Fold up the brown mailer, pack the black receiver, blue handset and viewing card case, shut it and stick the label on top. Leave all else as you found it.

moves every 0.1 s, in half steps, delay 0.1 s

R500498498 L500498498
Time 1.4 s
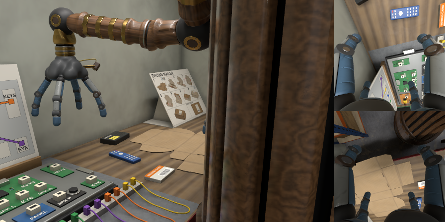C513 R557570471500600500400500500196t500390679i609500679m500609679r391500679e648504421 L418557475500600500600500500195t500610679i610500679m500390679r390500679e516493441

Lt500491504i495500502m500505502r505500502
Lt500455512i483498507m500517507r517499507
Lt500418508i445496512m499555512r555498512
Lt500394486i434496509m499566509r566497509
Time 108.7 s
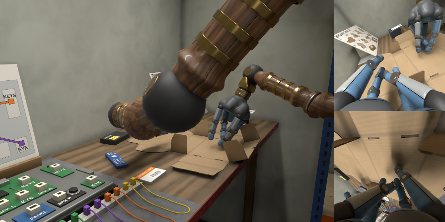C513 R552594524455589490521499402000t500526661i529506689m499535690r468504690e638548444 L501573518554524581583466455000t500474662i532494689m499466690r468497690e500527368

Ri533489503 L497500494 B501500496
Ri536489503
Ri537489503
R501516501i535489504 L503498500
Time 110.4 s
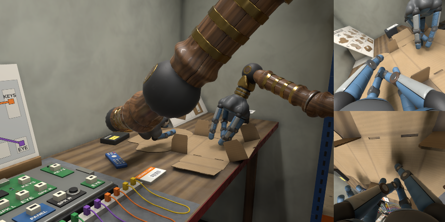C513 R552593525457590491521500402000t500526661i535500691m499535690r468504690e637547444 L502581522561524576578466448000t500474662i532494689m499466690r468497690e500524382

Ri531498502 L500526500
Ri530499502
Ri530500502
Ri529500502
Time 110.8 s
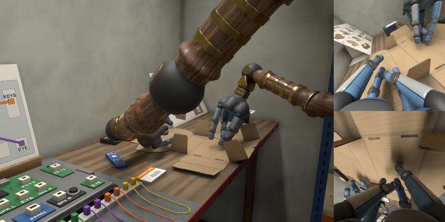C513 R552593525457590491521500402000t500526661i535501691m499535690r468504690e637547444 L501587522561523576578466448000t500474662i532494689m499466690r468497690e502524386

Ri528501502
Ri529502502 L510500496
Ri529503502 L521500490
Ri531503502 L525492486503500508500e502516460
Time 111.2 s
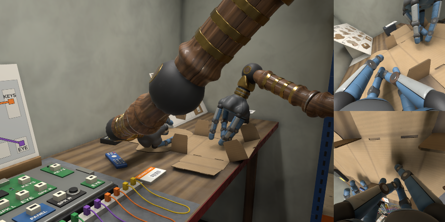C513 R552593525457590491521500402000t500526661i534502690m499535690r468504690e637547444 L502587522561524576578466448000t500474662i532494689m499466690r468497690e502524385

Ri531504502 L524484487510500521500e501518448
Ri532504501 L524478487514500525500e507520448
Ri532505501 L527478487516500527500
L527480487517502528500r499504500
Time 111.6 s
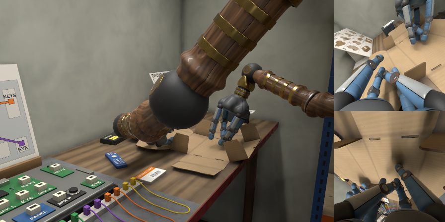C513 R552593525457590491521501402000t500526661i535502691m499535690r468504690e637547444 L506584519557527578582480446000t500474662i532494689m499466690r468493689e503529374

Ri529506501 L530482487517502528500r499506500
Ri527506501 L531482486517500525500r500507500
Ri528507501 L534484486517502525500r501508500e525522463
Ri527506501 L534486486517502525500e525520466
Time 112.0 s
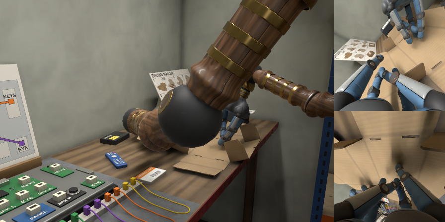C513 R551593525457590492521501402000t500526661i535504691m499535690r468504690e637547444 L511580517552528581583506445000t500474662i532494689m499466690r466493689e508534364

Ri526506501 L535490484517502525500r502508500e532522467
Ri524506501 L535492484517502525500r502508500e538522470
Ri524506500 L537494483517504525500r502509500e542522474
Ri521506500 L537496483519504524500r502509500e544522476
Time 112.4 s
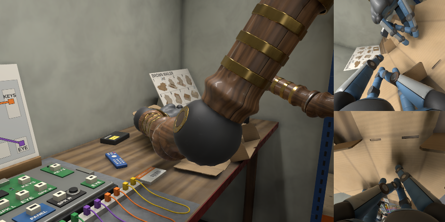C513 R552593525457590492521501402000t500526661i534504691m499535690r468504690e637547444 L517577513547527584578531446000t500474662i532494689m499466690r467494690e514538357

Ri524506500 L537500483519504524500r502508500
Ri519506500 L535502481517506525500r503507499
L535504481517506525500r502507499
Ri517505503 L535506481519506524500r502506499
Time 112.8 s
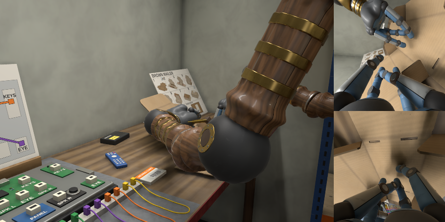C513 R552594525457590491521501402000t500526661i535505687m499535690r468504690e637547444 L523576510545524586567554450000t500474662i532494689m499466690r468497690e524543351

L538508481517506522500r500506500
Ri516505505 L537512483516508524500
Ri515505505 L534516483517508525500e528508488
L531518483517508525500r498507501
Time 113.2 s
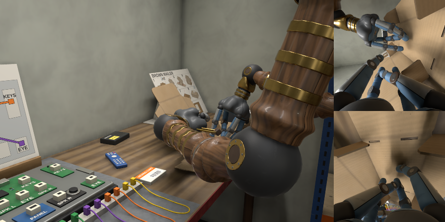C513 R552594525457590491521501402000t500526661i535505686m499535690r468504690e637547444 L530577506544521587552573456000t500474662i532494689m499466690r470497689e534546348

Ri515505505 L531520483514508525500
L530522484512508523500r497507501
R496520493 L527522484510508518500r497507501
Ri515505503 L522524486506506511500
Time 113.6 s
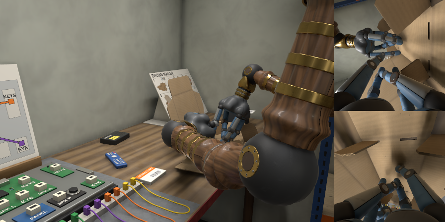C513 R552594525457590491521501402000t500526661i532506689m499535690r468504690e637547444 L536580502544520587533587463000t500474662i532494689m499466690r469496690e537547344

Ri515505503 L515524490
Ri515505503 L507524496r496507500
Ri517505503 L501524499497500497500r496508500
Ri518505503 L497522500r494510501
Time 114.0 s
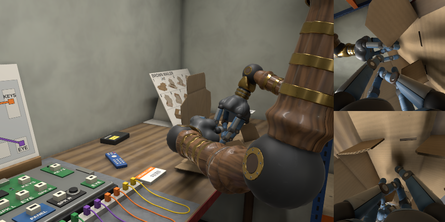C513 R553594525457590491521501402000t500526661i531506689m499535690r468504690e637547444 L539583500545521587527590465000t500474662i532494689m499466690r474494689e538547342

Ri519505503 Lr491512502
Ri518504502 Lr488513503
Ri517504502 Lr486514503
Ri520504503 L494514497r484515504
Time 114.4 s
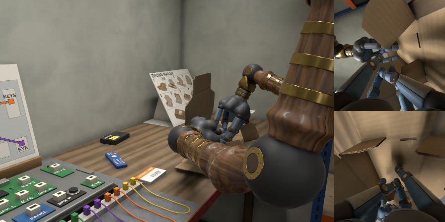C513 R553594525457590492521501402000t500526661i531506689m499535690r468504690e637547444 L540584501545522587526590464000t500474662i532494689m499466690r481492685e538547343

Lr482516504
Lr480517505
Lr478517505
Ri521504503 Lr476518505
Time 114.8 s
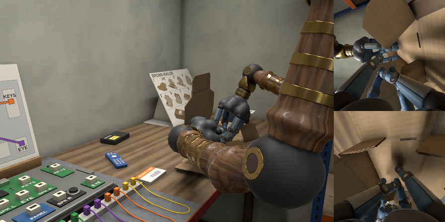C513 R552594525457590491521501402000t500526661i531505690m499535690r468504690e637547444 L539584501545522587526590464000t500474662i532494689m499466690r479493686e538547342

R496498493496502504500i522504503 Lr477519504
R496458493497506506500 Lr477520504
R508432491500514508500i521504502 Lr476521504
R524432481500524511500i493499499 Lr475522504
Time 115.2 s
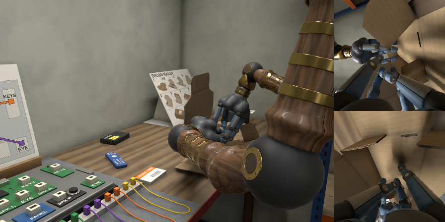C513 R552590524456589492519500402000t500526661i547508692m499535690r468504690e637548444 L539583501544522587525590464000t500474662i532494689m499466690r475492687e537547342

R534454471502530513500i482497498 Lr475523504
R538474467503532514500i483497497 Lr475523504
R541486467503532514500i493498498 Lr474524503
R539494466503532514500i499499499 Lr476524502
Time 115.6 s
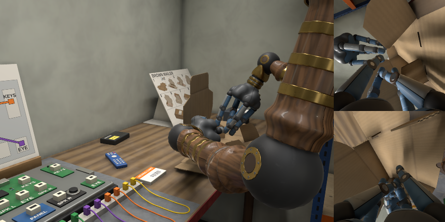C513 R558579520448585504497503400000t500526661i532506690m499535690r468504690e652551436 L540583501544522587525590464000t500474662i532494689m499466690r467494690e537547342

R541496464503532514500i498499499 Lr476523501
R541494464503532514500i507500501 Lr480522500
R541496464503532514500
R541498464503532514500e603478458 Lr477522501
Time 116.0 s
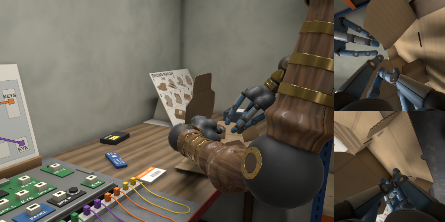C513 R567577513443579520472504404000t500526661i522505687m499535690r468504690e676550426 L540583501544522587525590464000t500474662i532494689m499466690r466496690e537547342

R538498464504532513500 Lr479522501
R536498466504532513500
R538504464504532513500 Lr482523501
R538512459504532513500
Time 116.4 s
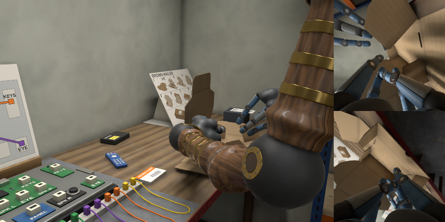C513 R576576505443573537448503414000t500526661i524506688m499535690r468504690e696545416 L540583501544523587524590464000t500474662i532494689m499466690r467496690e537547342

R531532457503528511500
R518560459501516507500 Lr483522500
R508572466500508503500
R503564480 Lr481521500
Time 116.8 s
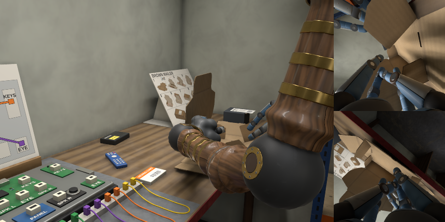C513 R583583497446568550433500426000t500526661i525506688m499535690r468504690e706539403 L540583501544522587524590464000t500474662i532494689m499466690r467497690e537547342

R487540499
R465512516 Lr478521502
R459488522 Lr477521502
R469468514i507500501
